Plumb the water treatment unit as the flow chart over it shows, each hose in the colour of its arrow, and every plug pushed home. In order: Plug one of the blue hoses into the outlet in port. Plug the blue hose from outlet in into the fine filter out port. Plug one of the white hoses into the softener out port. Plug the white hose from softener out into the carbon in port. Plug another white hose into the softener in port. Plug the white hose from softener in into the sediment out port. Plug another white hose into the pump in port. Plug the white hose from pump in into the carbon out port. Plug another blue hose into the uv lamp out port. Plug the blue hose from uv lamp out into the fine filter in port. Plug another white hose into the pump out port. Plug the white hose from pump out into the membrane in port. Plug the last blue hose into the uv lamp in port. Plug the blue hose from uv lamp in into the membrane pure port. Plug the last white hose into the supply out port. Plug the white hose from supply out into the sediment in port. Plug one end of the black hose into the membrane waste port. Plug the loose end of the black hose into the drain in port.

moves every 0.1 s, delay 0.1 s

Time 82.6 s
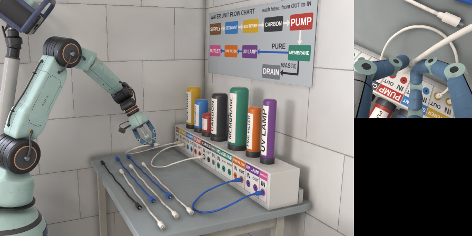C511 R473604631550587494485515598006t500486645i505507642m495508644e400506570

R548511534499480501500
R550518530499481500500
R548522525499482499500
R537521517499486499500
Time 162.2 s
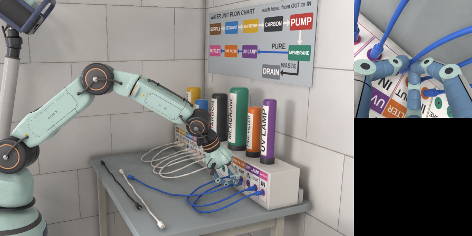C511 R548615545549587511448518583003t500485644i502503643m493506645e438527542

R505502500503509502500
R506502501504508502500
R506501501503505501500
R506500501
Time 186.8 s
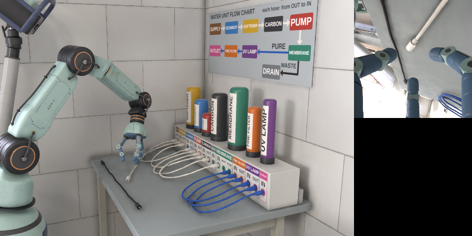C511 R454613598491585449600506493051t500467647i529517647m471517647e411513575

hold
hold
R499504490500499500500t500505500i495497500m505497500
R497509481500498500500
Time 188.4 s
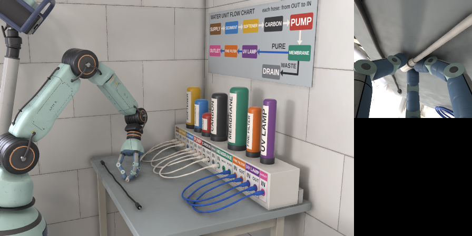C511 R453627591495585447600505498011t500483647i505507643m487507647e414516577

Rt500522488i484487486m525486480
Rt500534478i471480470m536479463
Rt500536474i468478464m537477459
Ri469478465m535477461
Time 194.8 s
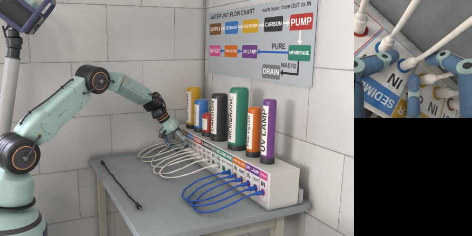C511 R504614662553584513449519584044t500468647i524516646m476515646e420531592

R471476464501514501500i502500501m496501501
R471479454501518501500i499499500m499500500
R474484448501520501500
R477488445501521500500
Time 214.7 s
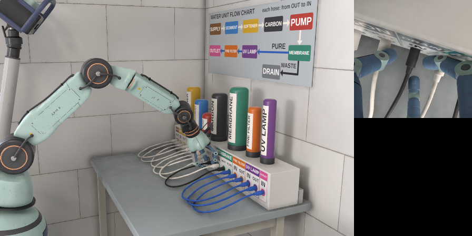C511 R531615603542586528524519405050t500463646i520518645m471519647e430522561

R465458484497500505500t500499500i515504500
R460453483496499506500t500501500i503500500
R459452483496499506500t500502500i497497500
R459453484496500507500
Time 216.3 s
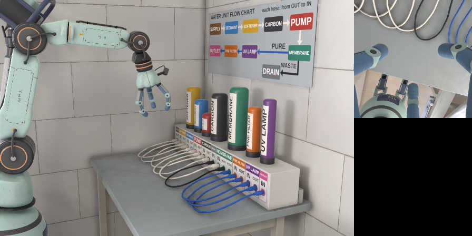C511 R480557582522596515521511403075t500455646i540523646m461523647e383495546

hold
hold
hold
hold
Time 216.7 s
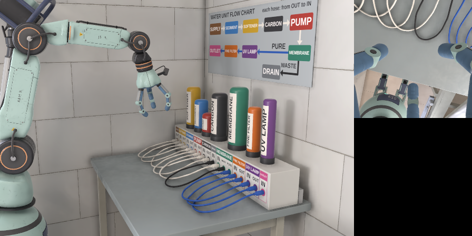C511 R480557582522596515521511403075t500455646i540523646m461523647e383495546

hold
hold
hold
hold
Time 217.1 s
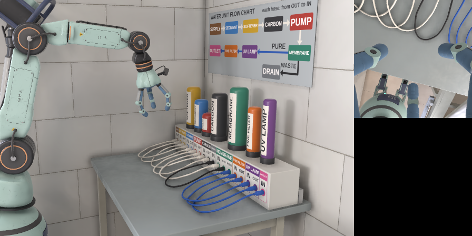C511 R480557583522596515521511403075t500455646i540523646m461523647e383495546

done
